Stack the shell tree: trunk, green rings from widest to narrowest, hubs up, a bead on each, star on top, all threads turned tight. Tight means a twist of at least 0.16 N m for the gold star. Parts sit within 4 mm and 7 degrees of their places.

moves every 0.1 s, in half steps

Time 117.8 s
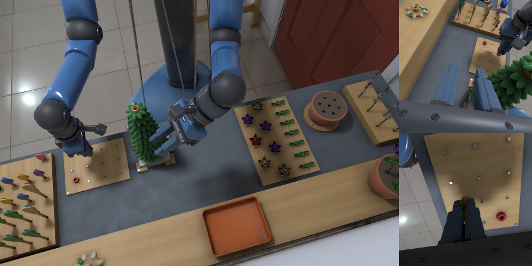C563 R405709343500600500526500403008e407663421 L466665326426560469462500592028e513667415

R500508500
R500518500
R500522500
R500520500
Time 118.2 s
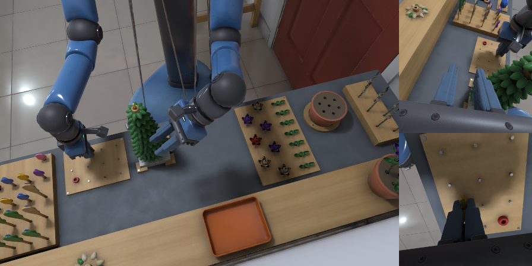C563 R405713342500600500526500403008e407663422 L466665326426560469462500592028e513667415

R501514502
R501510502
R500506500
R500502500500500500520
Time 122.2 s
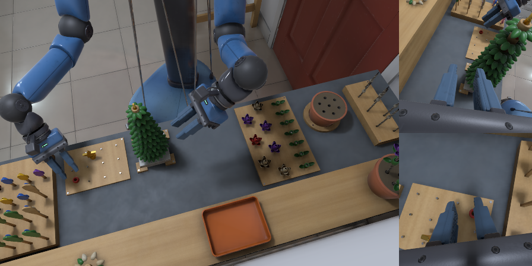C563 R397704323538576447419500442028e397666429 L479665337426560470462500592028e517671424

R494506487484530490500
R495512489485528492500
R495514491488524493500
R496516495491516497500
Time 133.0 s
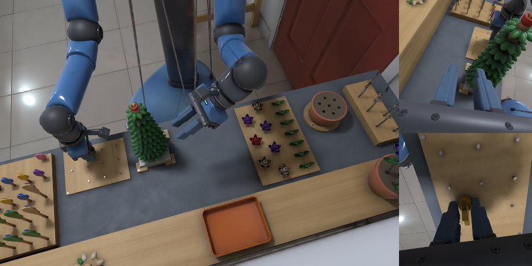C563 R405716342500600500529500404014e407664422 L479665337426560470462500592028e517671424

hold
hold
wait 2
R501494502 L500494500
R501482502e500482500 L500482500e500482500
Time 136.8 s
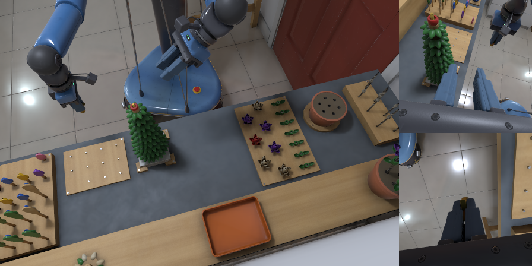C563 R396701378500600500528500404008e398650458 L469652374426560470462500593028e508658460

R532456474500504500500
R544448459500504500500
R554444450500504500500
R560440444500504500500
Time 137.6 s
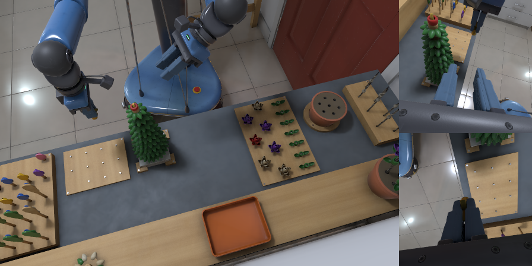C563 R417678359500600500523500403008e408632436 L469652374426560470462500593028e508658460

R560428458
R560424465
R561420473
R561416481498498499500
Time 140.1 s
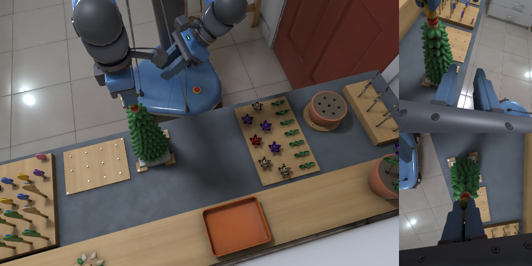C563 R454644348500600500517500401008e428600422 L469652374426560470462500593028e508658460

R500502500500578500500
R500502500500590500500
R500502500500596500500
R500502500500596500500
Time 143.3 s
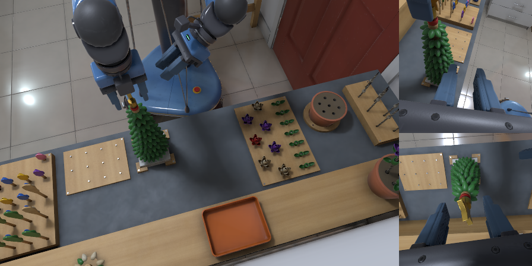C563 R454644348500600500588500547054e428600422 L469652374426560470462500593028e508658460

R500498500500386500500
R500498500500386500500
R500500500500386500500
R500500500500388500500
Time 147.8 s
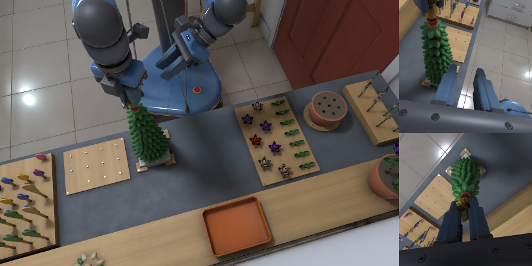C563 R454644348500600500594500466016e428600422 L469652374426560470462500593028e508658460

R501496502498614501500
R500496500499614498500
R500496500499614498500
R500496500500614500500
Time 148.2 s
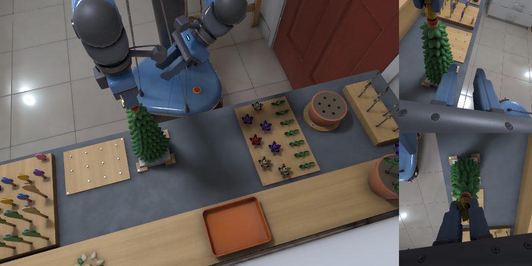C563 R454644348500600500524500403016e428600422 L469652374426560470462500593028e508658460

R500496500500614500500
R500496500498614501500
R499496502498610501500
R499496502500598500500
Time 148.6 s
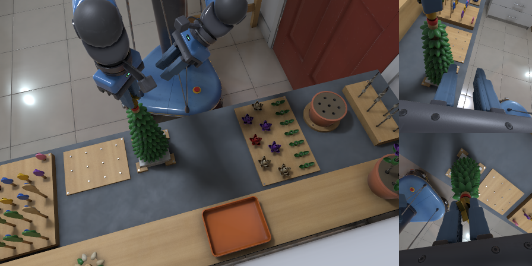C563 R454644348500600500450500413016e428601422 L469652374426560470462500593028e508658460

R500496500500580500538
R500496500500546500500
hold
hold
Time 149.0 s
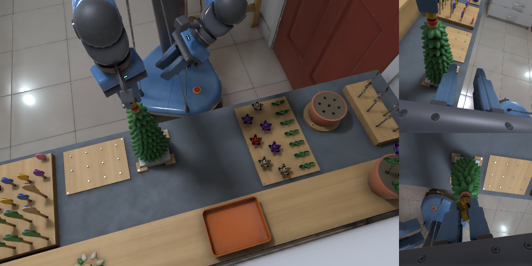C563 R454644348500600500416500446016e428600422 L469652374426560470462500593028e508658460

hold
hold
hold
hold
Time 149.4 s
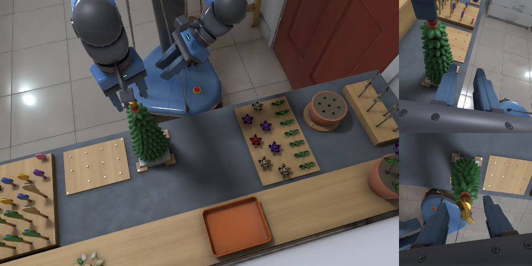C563 R454644348500600500416500446054e428600422 L469652374426560470462500593028e508658460

R501500502500494500500
R501500502500468500500
R500500500500436500500
R500500500500410500500
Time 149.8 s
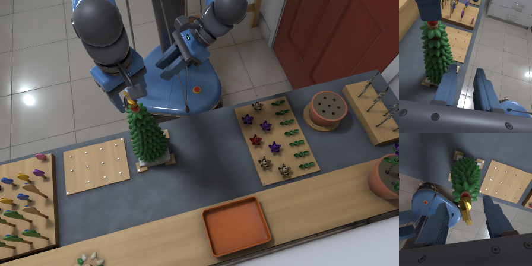C563 R454644348500600500432500426054e428600422 L469652374426560470462500593028e508658460

R498498501500394500500
R499498502500388500500
R500500500500388500500
R500500500500386500500
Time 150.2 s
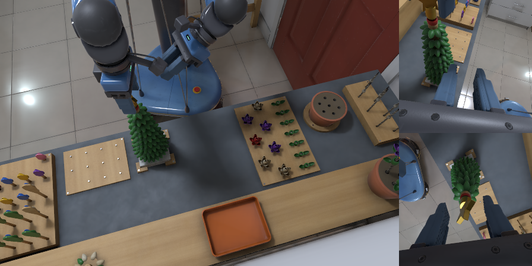C563 R454644348500600500509500400054e428600422 L469652374426560470462500593028e508658460

R500498500500386500500
R501500502500386500500
R501500502500386500500
R500500500500386500500
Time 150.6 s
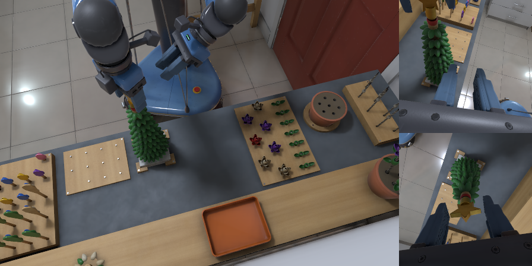C563 R454644348500600500582500443054e428600422 L469652374426560470462500593028e508658460

R500498500500386500500
R500498500500388500500
R500498500500388500500
R498500501500386500500
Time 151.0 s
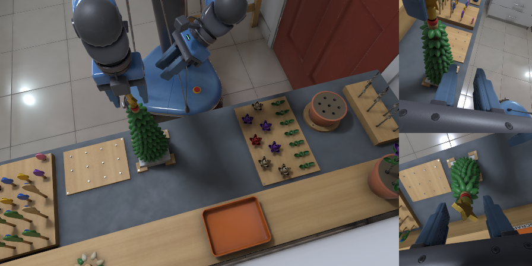C563 R454644348500600500596500527054e428600422 L469652374426560470462500593028e508658460

R499500502500386500500
R501500502500386500500
R500498500500386500500
R500498500500388500500
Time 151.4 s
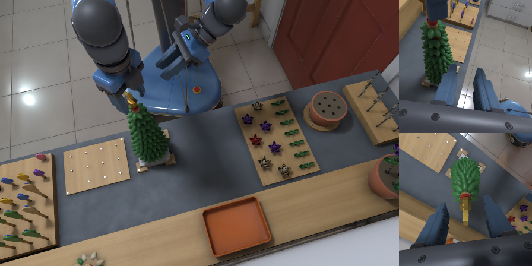C563 R454644348500600500541500591054e428600422 L469652374426560470462500593028e508658460

R500500500498388501500
R500500500498386501500
R501500502500386500500
R501498502500386500500
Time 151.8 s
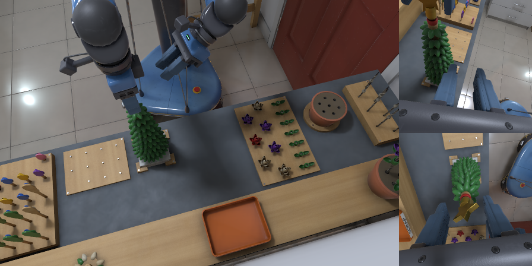C563 R454644348500600500467500594054e428601422 L469652374426560470462500593028e508658460

R500498500500386500500
R500500500500386500500
R500500500498390501500
R500500500498402501500
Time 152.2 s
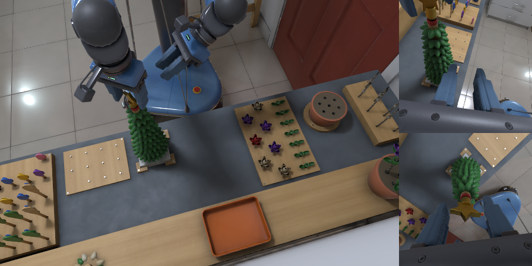C563 R454644348500600500403500526054e428601422 L469652374426560470462500593028e508658460

R501498502500422500460
R498498501500456500460
R498500501500486500460
R500500500500498500460
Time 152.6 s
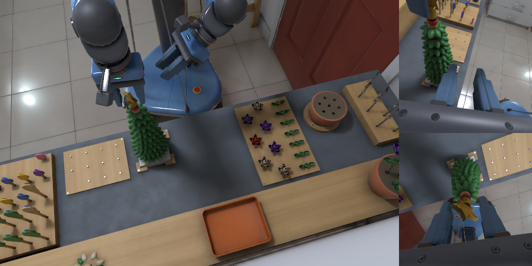C563 R454644348500600500401500488035e428601422 L469652374426560470462500593028e508658460

R500500500500500500465
hold
hold
hold
hold
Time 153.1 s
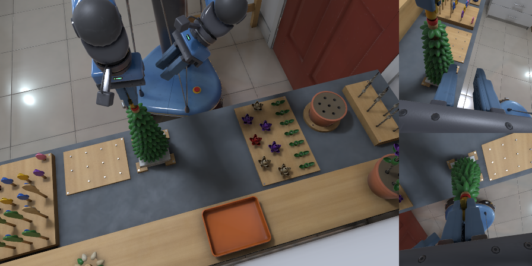C563 R454644348500600500401500488008e428600422 L469652374426560470462500593028e508658460

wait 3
R498500501
hold
hold
R498502501500532500500
R498502501500568500500
R498502501500592500500
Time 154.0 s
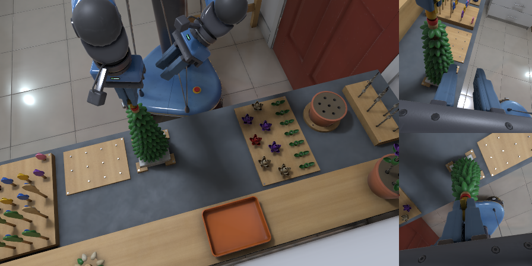C563 R454644348500600500400500506008e428601422 L469652374426560470462500593028e508658460

R498502501500606500500
R498502501500612500500
R498502501500614500500
R500502500500614500500
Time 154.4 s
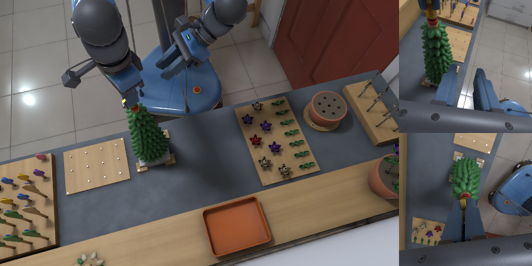C563 R454644348500600500444500583008e428601422 L469652374426560470462500593028e508658460

R500502500500614500500
R498502501500614500500
R498502501499614498500
R498502501499614498500
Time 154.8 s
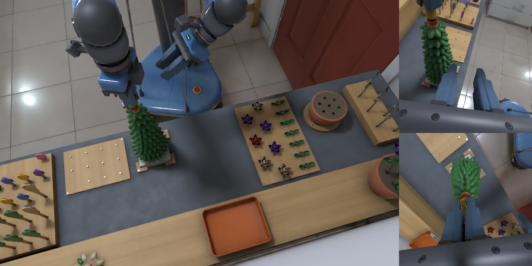C563 R454644348500600500527500596008e428601422 L469652374426560470462500593028e508658460

R500502500500614500500
R500502500500614500500
R498502501499614498500
R498502501499614498500
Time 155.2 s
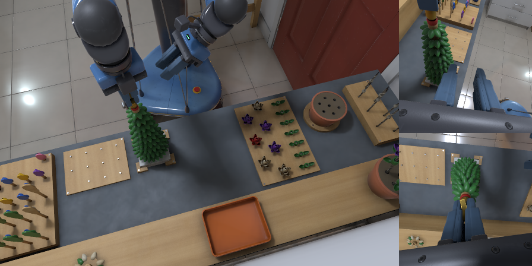C563 R454644348500600500591500541008e428601422 L469652374426560470462500593028e508658460

R499502498500614500500
R499502498500614500500
R498502501500614500500
R498502499500614500500
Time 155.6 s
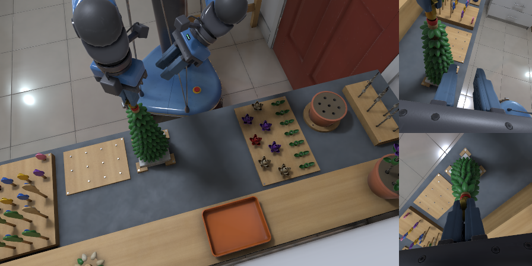C563 R454644348500600500590500456008e428600422 L469652374426560470462500593028e508658460

R498502499500614500500
R498502501500614500500
R498502501500614500500
R498502501500614500500
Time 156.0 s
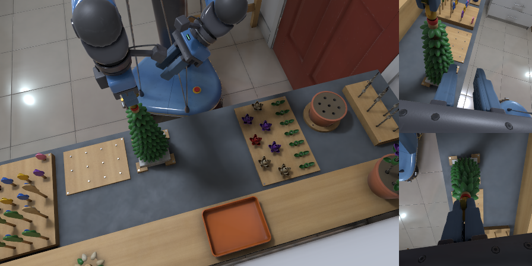C563 R454644348500600500524500403008e428600422 L469652374426560470462500593028e508658460

R498502501500614500500
R498502501500614500500
R498502501500612500500
R498502501500598500500
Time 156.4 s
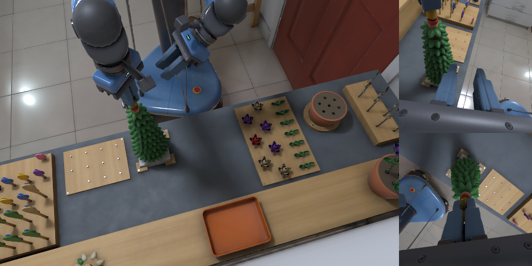C563 R454644348500600500450500413008e427600422 L469652374426560470462500593028e508658460

R498502501500578500540
R498502501500546500540
R498502501500516500540
R498502501500502500540
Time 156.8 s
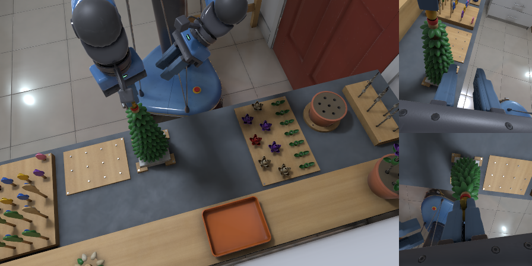C563 R454644348500600500416500446008e427600422 L469652374426560470462500593028e508658460

R498502501500498500540
R500500500500498500536
hold
hold
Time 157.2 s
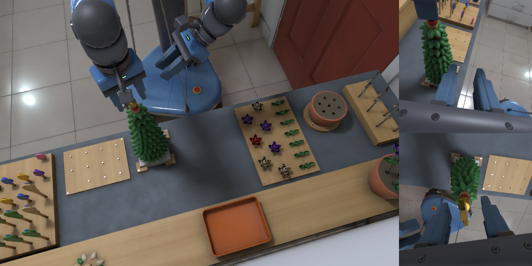C563 R454645348500600500416500446048e427600422 L469652374426560470462500593028e508658460

hold
hold
R500498500500494500500
R500498500500468500500
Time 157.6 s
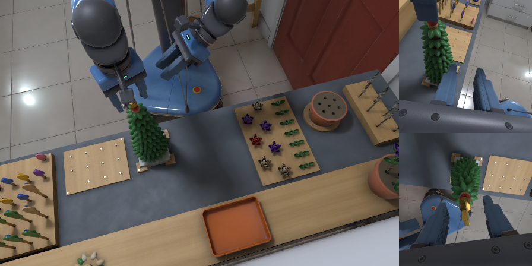C563 R454644348500600500416500445054e428600422 L469652374426560470462500593028e508658460

R501500502498436501500
R501500502498410501500
R500500500500394500500
R500498500500388500500
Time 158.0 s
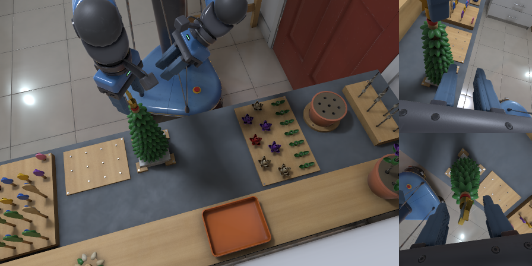C563 R454644348500600499466500406054e428601422 L469652374426560470462500593028e508658460

R498500501500386500500
R498500501501386502500
R500500500501388502500
R501498502500388500500
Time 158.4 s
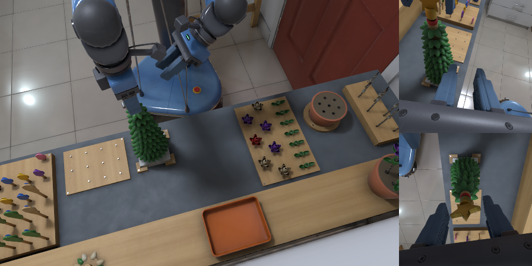C563 R454644347500600500550500414054e428600422 L469652374426560470462500593028e508658460

R501498502500386500500
R500500500500386500500
R500500500500386500500
R498500501500386500500
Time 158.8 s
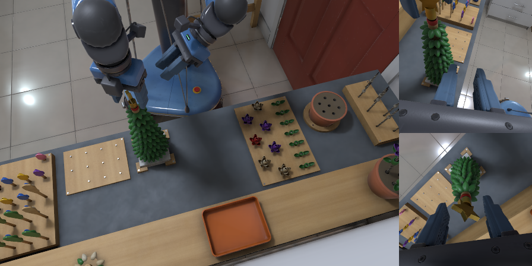C563 R454644348500600500599500483054e428601422 L469652374426560470462500593028e508658460

R501500502500386500500
R501498502500386500500
R500498500500386500500
R500500500500386500500
